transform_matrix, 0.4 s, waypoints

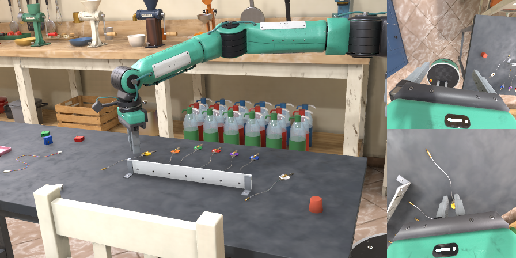R 551 -784 31, -2 0 -100, -53 -85 1, 16. L 622 -32 242, 0 0 -100, 0 -100 0, 110. Camera 1494 23 506, -80 -51 -33, -52 85 -6
right matrix: 0.846 -0.533 -0.016 0.551 -0.533 -0.846 0.002 -0.784 -0.015 0.007 -1.000 0.031; gripper: 0.016
left matrix: 1.000 0.002 -0.001 0.622 0.002 -1.000 0.001 -0.032 -0.001 -0.001 -1.000 0.242; gripper: 0.110

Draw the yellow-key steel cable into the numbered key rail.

right matrix: 0.841 -0.540 -0.017 0.552 -0.541 -0.841 0.003 -0.784 -0.017 0.007 -1.000 0.011
